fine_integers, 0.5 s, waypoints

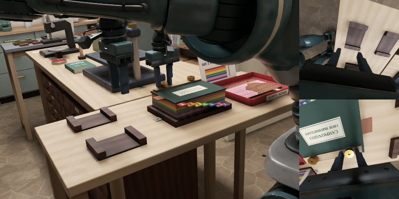R 518 -57 102, 2 -1 -100, 18 98 -1, 35. L 393 208 185, 0 0 -100, 99 -16 0, 50. Base. Camera -252 615 423, 74 -58 -35, -64 -77 -8
51766,-5660,10246,2750,31093,-139,3506,39298,20820,18507,-23934,-20339,65,5025,0,0,0

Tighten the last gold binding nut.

51770,-5657,10241,-7641,30314,-142,1791,39286,20821,18494,-23934,-20339,66,5025,-13,18,0
